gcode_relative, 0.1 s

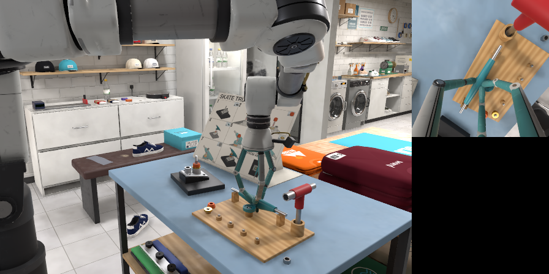R 574 -85 49, 0 0 -100, -100 -8 0, 11, tips 0 -18 198, 5 7 196, -5 8 196. Base. Camera 28 -695 437, 52 82 -25, 84 -54 0

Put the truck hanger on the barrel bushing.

G91 G1 X0.0 Y0.0 Z0.0 A0.0 B0.0 C0.0 S0.0
